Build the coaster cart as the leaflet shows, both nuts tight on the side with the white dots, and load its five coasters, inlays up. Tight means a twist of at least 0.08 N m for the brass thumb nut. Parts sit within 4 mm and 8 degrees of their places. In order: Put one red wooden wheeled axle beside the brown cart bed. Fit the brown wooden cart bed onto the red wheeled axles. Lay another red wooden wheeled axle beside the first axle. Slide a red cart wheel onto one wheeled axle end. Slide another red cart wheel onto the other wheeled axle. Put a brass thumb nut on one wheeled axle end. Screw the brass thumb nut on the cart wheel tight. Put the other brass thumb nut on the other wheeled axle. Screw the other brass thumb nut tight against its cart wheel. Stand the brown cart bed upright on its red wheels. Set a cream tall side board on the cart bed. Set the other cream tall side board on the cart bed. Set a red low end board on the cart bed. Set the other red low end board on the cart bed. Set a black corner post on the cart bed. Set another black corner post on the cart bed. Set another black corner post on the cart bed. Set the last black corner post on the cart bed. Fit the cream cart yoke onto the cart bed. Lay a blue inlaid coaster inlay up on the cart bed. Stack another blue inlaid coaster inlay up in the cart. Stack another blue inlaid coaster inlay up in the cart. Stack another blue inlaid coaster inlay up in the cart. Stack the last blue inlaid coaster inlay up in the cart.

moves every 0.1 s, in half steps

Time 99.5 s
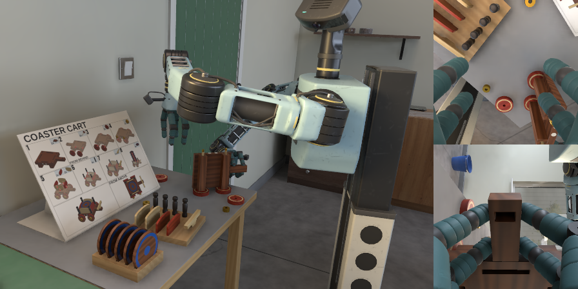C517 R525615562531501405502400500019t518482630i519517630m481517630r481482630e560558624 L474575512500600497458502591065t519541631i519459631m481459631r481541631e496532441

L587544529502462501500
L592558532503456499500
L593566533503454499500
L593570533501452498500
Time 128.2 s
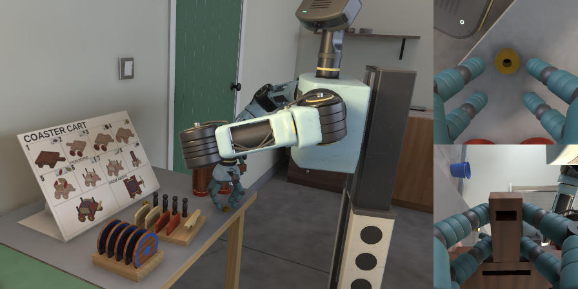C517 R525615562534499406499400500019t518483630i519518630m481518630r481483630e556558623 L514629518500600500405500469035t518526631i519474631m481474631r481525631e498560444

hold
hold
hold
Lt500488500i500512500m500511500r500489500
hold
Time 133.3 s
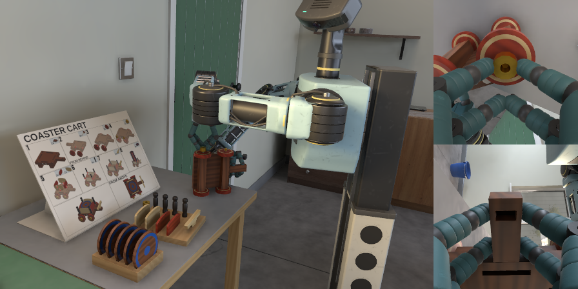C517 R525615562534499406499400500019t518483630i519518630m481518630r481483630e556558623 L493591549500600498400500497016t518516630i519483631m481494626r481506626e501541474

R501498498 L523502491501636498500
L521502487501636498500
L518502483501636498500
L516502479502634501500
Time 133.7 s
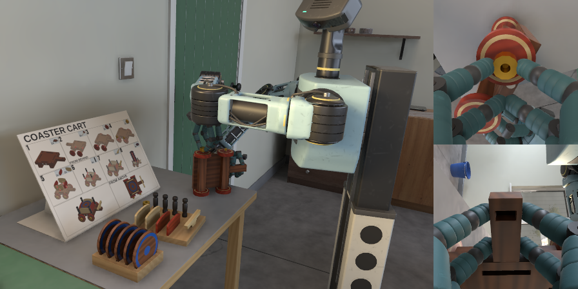C517 R525615563534499406499400500019t518483630i519518630m481518630r481483630e556558623 L497591548500600498429501571016t518516630i519483630m481494626r481506626e500541472

L513502477500634500500
L507502476500634500500
L502502475501636498500
L498502474501636498500
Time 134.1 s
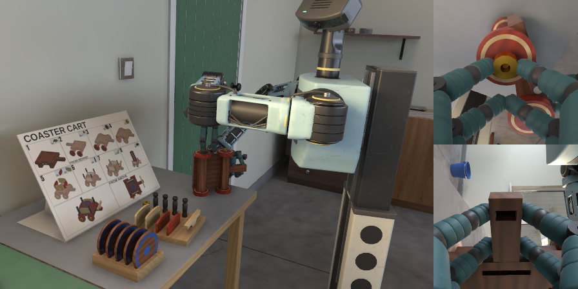C517 R525615563534499406499400500019t518483630i519518630m481518630r481483630e556558623 L498591544498600500502501600016t518516630i519483630m481494626r481506626e498541468

L494502477501634498500
L490502479500634500500
L486502481500634500500
L484502484500636500500
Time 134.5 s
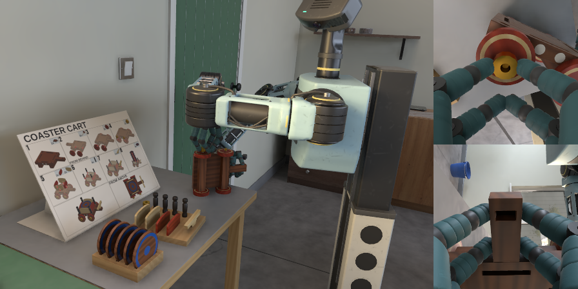C517 R525615562534499406499400500019t518483630i519518630m481518630r481483630e556558623 L496591541499600501580500560016t518516630i519483630m481494626r481506626e497541464

L482502488500636500500
L479502491500634500500
L479502496500634500500
L478502500500634500500
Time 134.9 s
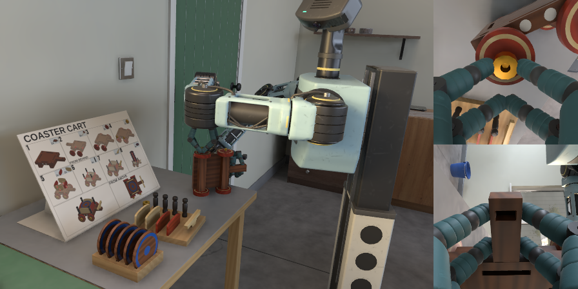C517 R525615562534499406499400500019t518483630i519518630m481518630r481483630e556558623 L493591540500600502599500483016t518516630i519483630m481494626r481506626e497541462

L479502506500634500500
L482502509500636500500
L485502512500636500500
L488502514499628502500t500489496i500519491m500508496r500491496
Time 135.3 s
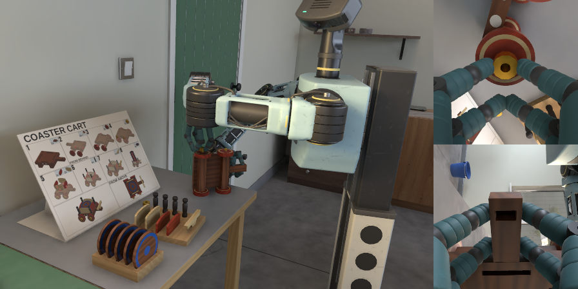C517 R525615562534499406499400500019t518483630i519518630m481518630r481483630e556558623 L489591542501600501556500417016t518516630i519483630m481494626r481506626e497541464

L493502510499590502500t500496499i500507498m500503499r500497499
Lt500501500i500499500m500499500r500501500
Lt500503500i500497500m500497500r500503500
Lt500505500i500495500m500495500r500505500
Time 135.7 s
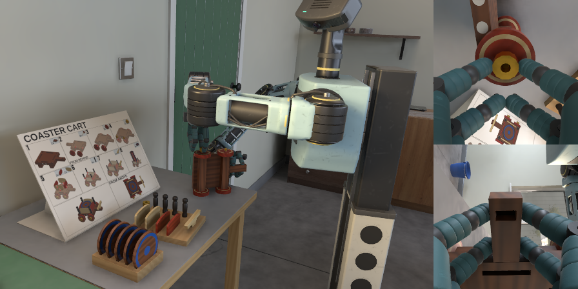C517 R525615563534499406499400500019t518483630i519518630m481518630r481483630e556558623 L489591543501600500529500404021t518518631i519481631m481492627r481508627e498540467

Lt500508500i500492500m500488502r500512502
L502498497t500505500i500495500m500487503r500513503
Lm500488503r500512503
L502498497500494500500
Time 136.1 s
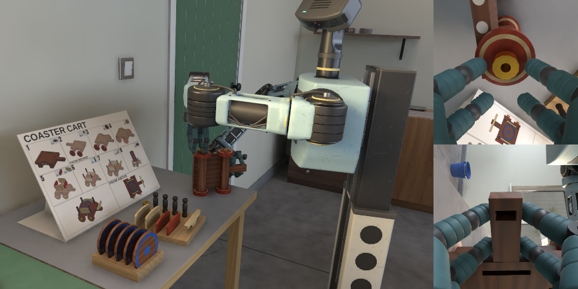C517 R525615563534499406499400500019t518483630i519518630m481518630r481483630e556558623 L489591543501600500530500405032t518524631i519475631m481479630r481521630e498540467

L506498492500456500500m500495502r500505502
L510496485500412500500
L515496481502378501500
L517498482502366501500
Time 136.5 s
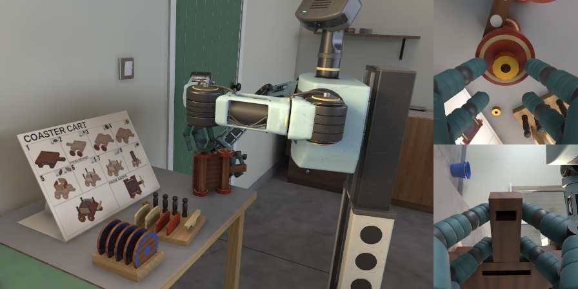C517 R525615563534499406499400500019t518483630i519518630m481518630r481483630e556558623 L490591541501600501565500424032t518524631i519475631m481476631r481524631e497540465

L519498486500364500500
L521500490500364500500e498506492
Re488496497 L523498494500364500500e499508497
L524500497500362500500
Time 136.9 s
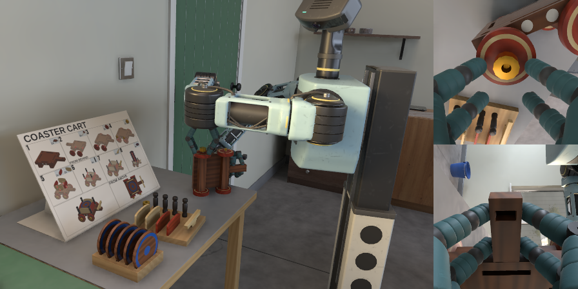C517 R525615563534499406499400500019t518483630i519518630m481518630r481483630e556558623 L494591540499600501600501506032t518524631i519475631m481475631r481525631e497541463

L522498503500362500500
L522500507500364500500
L521498512502364501500
L517498514502364501500
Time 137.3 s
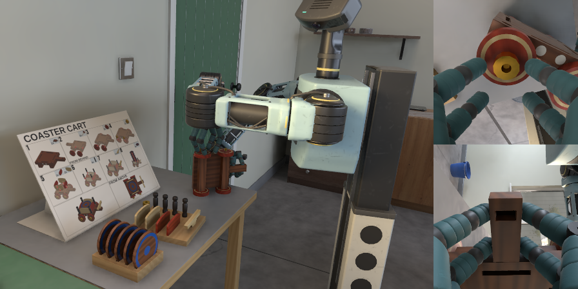C517 R525615563534499406499400500019t518483630i519518630m481518630r481483630e555557623 L497591541499600500563500577032t518524631i519475631m481475631r481525631e497541464

L512498518502364501500
L507500519500364500500
L504500519500362500500
L499500519500362500500
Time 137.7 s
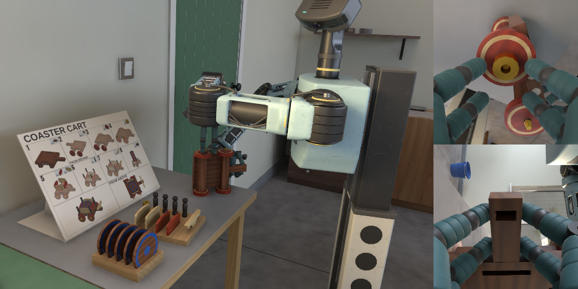C517 R525615563534499406499400500019t518483630i519518630m481518630r481483630e555557623 L498591545499600499486501599032t518524631i519475631m481475631r481525631e498541468

L495498518500364500500
L492498516500364500500
L488498514502364501500
L484498509501364503500
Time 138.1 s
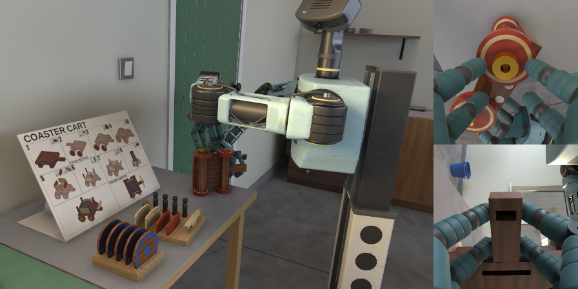C517 R525615563534499406499400500019t518483630i519518630m481518630r481483630e555557623 L496591548500600499425501566032t518524631i519475631m481475631r481525631e500541472

Rt500524488i500461474m500461474r500539474 L482500505502364501500
L480500501500364500500
L479500498500364500500
L480498494500364500500e499510504
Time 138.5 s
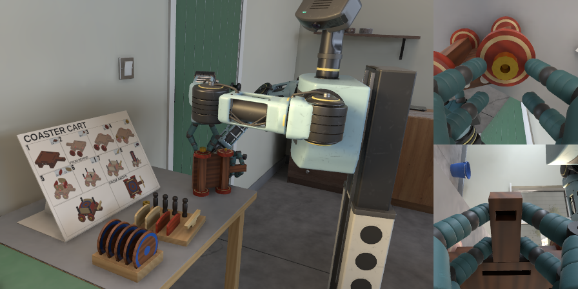C517 R525615563534499406499400500019t518482630i519518630m481518630r481483630e555557623 L492591549501600499402500480032t518524631i519475631m481475631r481525631e500540473

L483498489500362500500e498508499
L484498484500362500500
L486498481500364500500
L490498479500372500500
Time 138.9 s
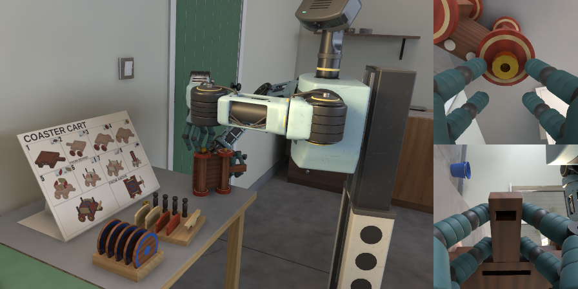C517 R525615563534499406499400500019t518482630i519518630m481518630r481483630e555557623 L489591547502600500448500415032t518524631i519475631m481475631r481525631e500541471

L496500485500410500500
L498500492500452500500
L501498496
L502498497
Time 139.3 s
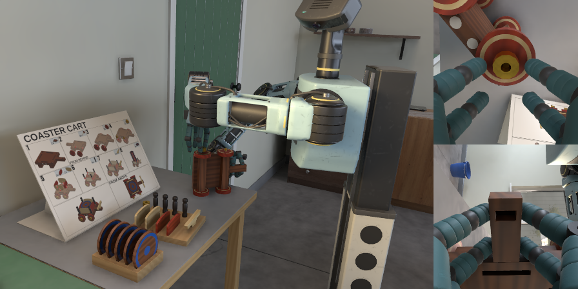C517 R525615563534499406499400500019t518482630i519518630m481518630r481483630e555557623 L489591545502600500476500403032t518524631i519475631m481475631r481525631e499542470

hold
hold
L503496499501500503500
L503494499t500495501i500505501m500507500r500493500
Lt500498500i500501500m500503499r500497499
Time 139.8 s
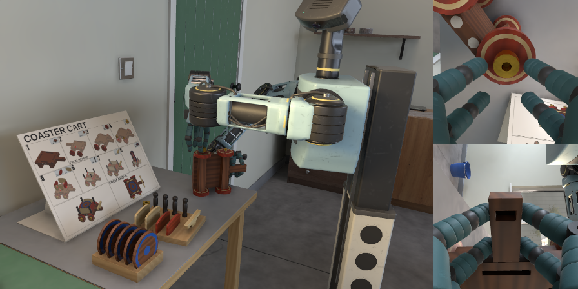C517 R525615563534499406499400500019t518482630i519518630m481518630r481483630e555557623 L489591546501600500476500403029t518522631i519477631m481478631r481522631e499541470

Lt500494499i500510498m500511497r500489497
Lt500495500i500505500m500505500r500495500
L502498497
Lt500502501i500503501m500502501r500498501
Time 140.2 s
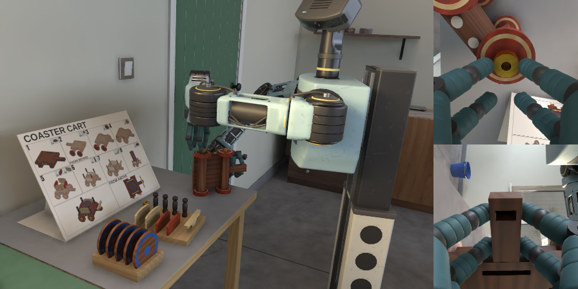C517 R525615562534499406499400500019t518482630i519518630m481518630r481483630e555557623 L489590546501600500476500403020t518518631i519482631m481484631r481516631e499541470

Lt500497499i500505499m500504499r500496499
Lt500491497i500514495m500512495r500487495
Lt500484493i500521490m500520490r500480490
Li500522489m500518490r500482490
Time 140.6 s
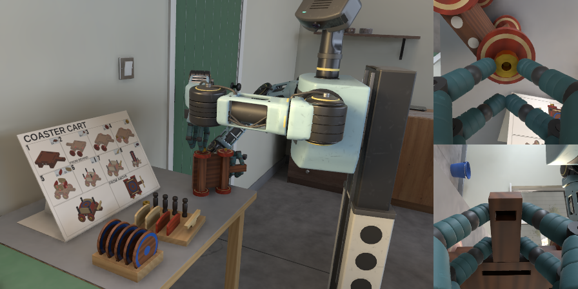C517 R525615563534499406499400500019t518482630i519518630m481518630r481483630e555557623 L489590546501600500476500403016t518517630i519484631m481494627r481506627e499541470

L503498499502508501500t500484494i500524489m500514493r500486493
L507498504500546500500r500487494
L509500511500590500500
L513500513500620500500
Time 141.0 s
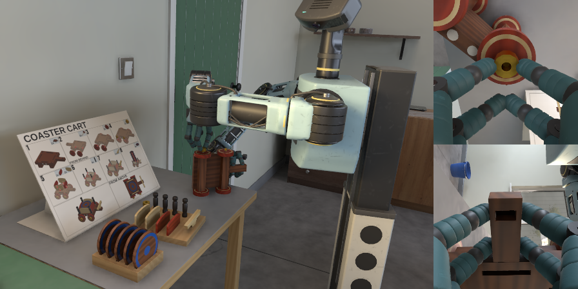C517 R525615562534500406499400500019t518482630i519518630m481518630r481483630e555557623 L489590547501600500454500411016t518517630i519484630m481494627r481505627e499541471

L516500513500632500500
L521500509502636501500
L523500506502638501500
L523500501502638501500
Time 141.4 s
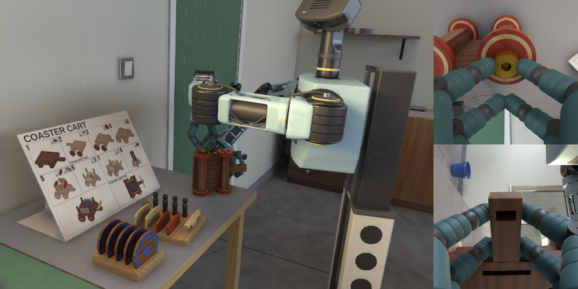C517 R525615563534499406499400500019t518482630i519518630m481518630r481483630e555557623 L492591549500600500404500471016t518517630i519484631m481494627r481505627e500541473

L523500498500636500500
L522500493500636500500
L522500488500636500500
L520500484500636500500
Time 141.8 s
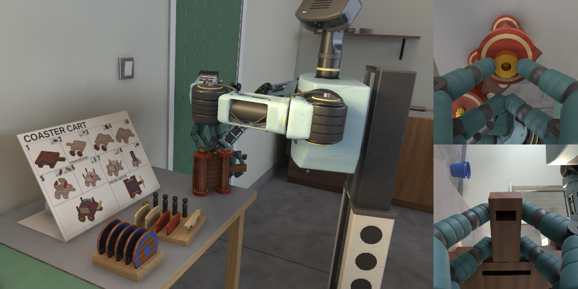C517 R525615563534499406499400500019t518482630i519518630m481518630r481482630e555557623 L496591548500600500419500559016t518516630i519484631m481494627r481505627e500540472

L517500482500636500500
L512500479500636500500
Rt500524489 L508500477500638500500
L504500476500638500500
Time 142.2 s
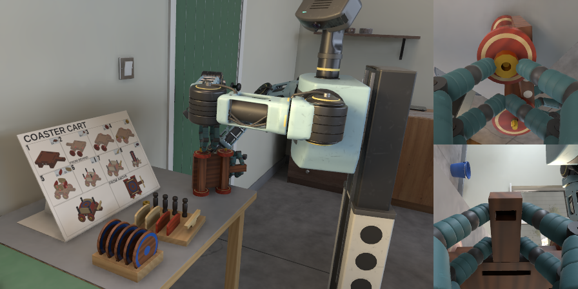C517 R525615562534499406499400500019t518482630i519518630m481518630r481482630e555557623 L498591545500600500478500597016t518516630i519484631m481494627r481505627e499540469

L499500476500636500500
L497500476500636500500
L493500478500636500500
L489500481498638499500
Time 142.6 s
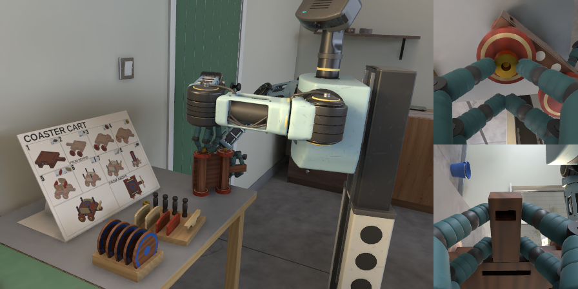C517 R525615562534500406499400500019t518482630i519518630m481518630r481482630e555557623 L497591541499600500564500577016t518516630i519484631m481494627r481505627e498540465

L484500484498636499500
L482500488498636499500
L481500492500636500500
L481500497500638500500
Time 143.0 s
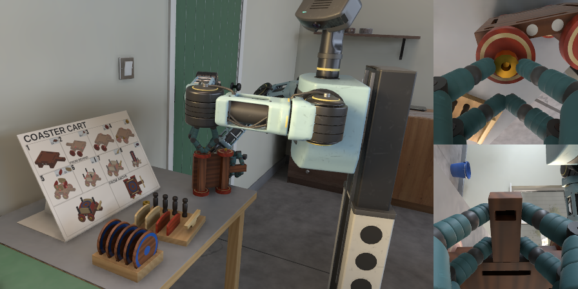C517 R525615563534500406499400500019t518482630i519518630m481518630r481482630e555557623 L494591540500600500599500516016t518516630i519484631m481494627r481505627e497540463

L480500501500638500500
L482500505500638500500
L484500509500636500500
L487500513500636500500
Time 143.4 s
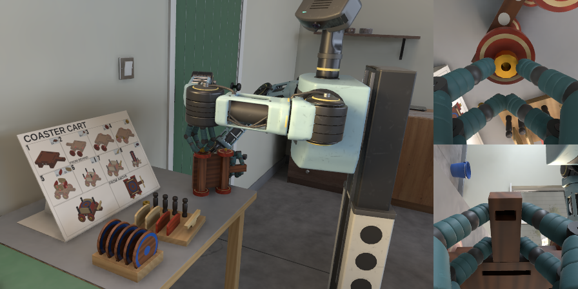C517 R525615563534500406499400500019t518482630i519518630m481518630r481482630e555557623 L490591541500600500572500431016t518516630i519484631m481494627r481505627e497540464

L490500515500630500500t500489496i500518492m500510495r500490495
L493500510500592500500t500496499i500506498m500503499r500497499
L499500504500548500500t500501500i500499500m500499500r500501500
Lt500503500i500497500m500497500r500503500
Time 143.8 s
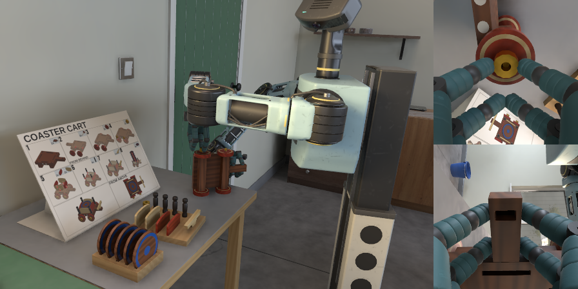C517 R525615563534500406499400500019t518482630i519518630m481518630r481482630e555557623 L489591543500600500530500405019t518518631i519482631m481493628r481507628e498540467

Lt500505500i500495500m500495500r500505500
Lt500508500i500492500m500488502r500513502
Lt500506500i500494500m500487503r500514503
Lt500502500i500497500m500488502r500512502
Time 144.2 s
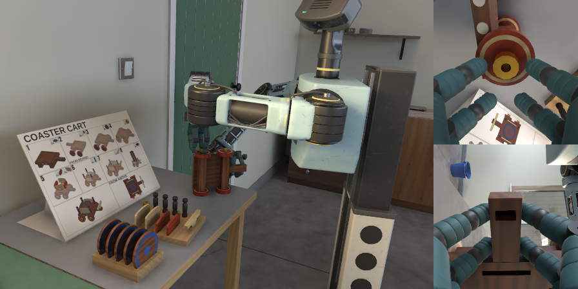C517 R525615563534500406499400500019t518482630i519518630m481518630r481482630e555557623 L489591543500600500529500404033t518525631i519475631m481482630r481518630e498540467

L502498497502492501500m500492501
L505498489500454500500m500496501r500504501
L508496484500412500500m500498501
L513496480500380500500r500502501
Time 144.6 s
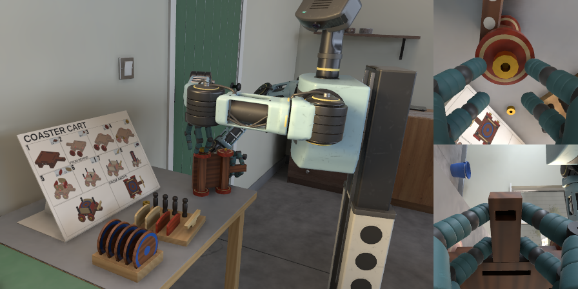C517 R525615563534500406499400500019t518482630i519518630m481518630r481482630e555557623 L490591542500600500558500419033t518524631i519475631m481476631r481524631e498540466

L517498482500368500500e496510485
L521498487500364500500
L523500491500364500500
L525498495500364500500
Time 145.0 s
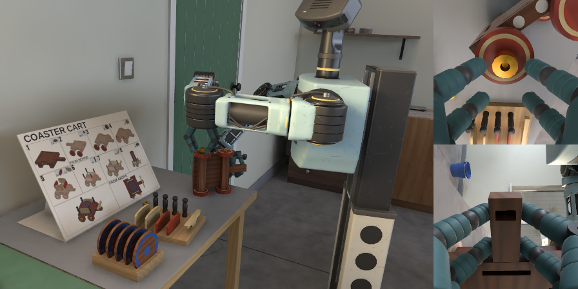C517 R525615563534500406499400500019t518482630i519518630m481518630r481482630e555557623 L493591540500600500599500486033t518524631i519475631m481476631r481524631e497541464

L523498498500362500500
L522498503500362500500
L522500507500362500500
L519500511500364500500
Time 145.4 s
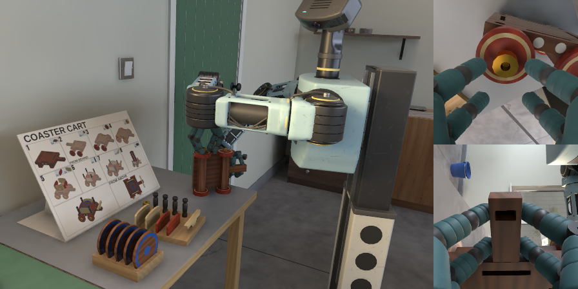C517 R525615563534500406499400500019t518482630i519518630m481518630r481482630e555557623 L496591541500600500578500563033t518524631i519475631m481476631r481524631e497541464

L516498513500364500500
L511498517500364500500
L509498518500364500500
L504500519499364502500
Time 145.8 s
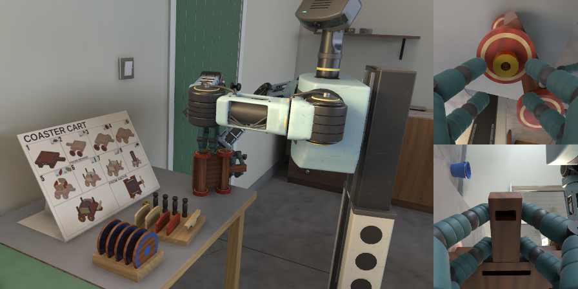C517 R525615563534500406499400500019t518482630i519518630m481518630r481482630e555557623 L498591544500600500517500598033t518524631i519475631m481476631r481524631e498541467

L499500519499362502500
L495498518502364501500
L492498516502364501500
L488498514502364501500
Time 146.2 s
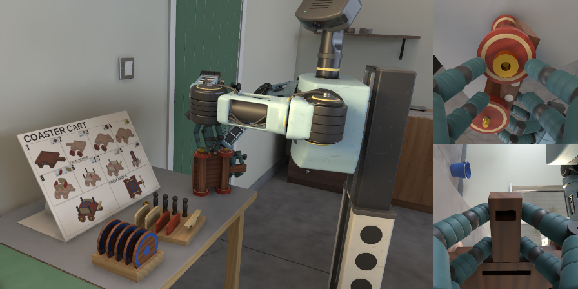C517 R525615563534500406499400500019t518482630i519518630m481518630r481482630e555557623 L497591547500600500440500580033t518524631i519475631m481476631r481524631e499541471

L484500509500364500500
L482500505500364500500
L482498502500364500500
L481498497500362500500
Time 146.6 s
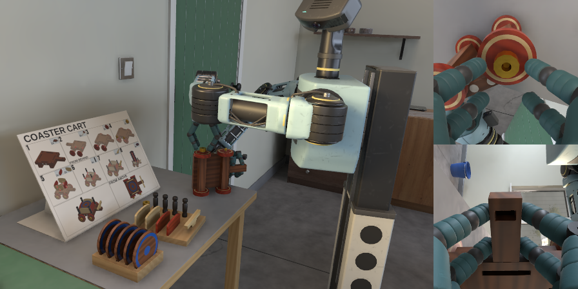C517 R525615563534500406499400500019t518482630i519518630m481518630r481482630e555557623 L493591549501600500400501500033t518524631i519475631m481476631r481524631e500540473

L480498494500362500500
L482498488499364502500e498508499
L484498484499364502500e497508493
L488500482500364500500
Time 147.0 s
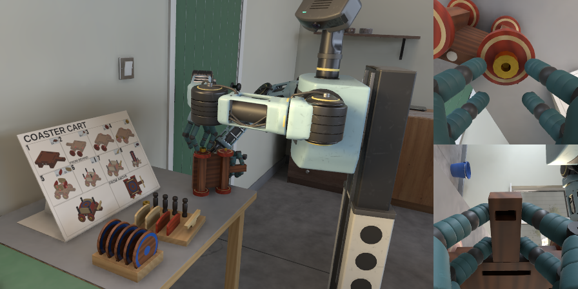C517 R525615563534500406499400500019t518482630i519518630m481518630r481482630e555557623 L490590548500600500432500427033t518524631i519475631m481476631r481524631e500541472

L491500482502370501500
L494500484500408500500
hold
hold
